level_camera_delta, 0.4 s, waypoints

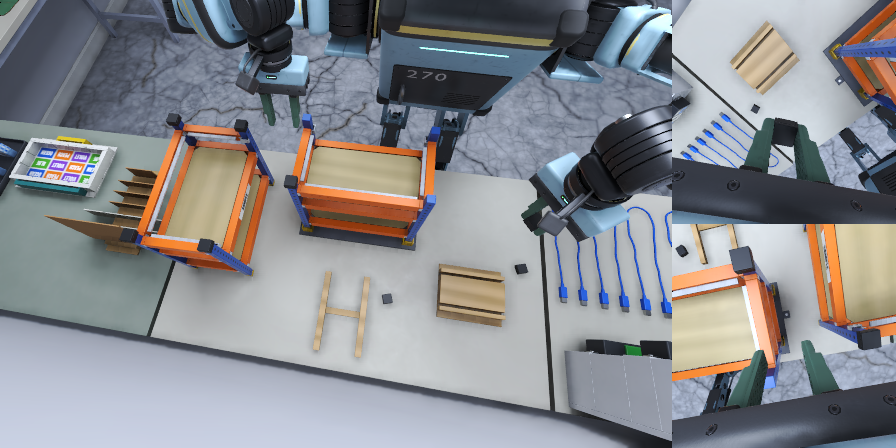R -130 504 410, -4 98 -20, -99 -2 12, 39. L 317 503 182, 0 100 0, -43 0 91, 23. Base. Camera 834, -4 94 34, 100 5 0

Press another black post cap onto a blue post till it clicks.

R500500500500500500500 L370496553500556500477 B500500500
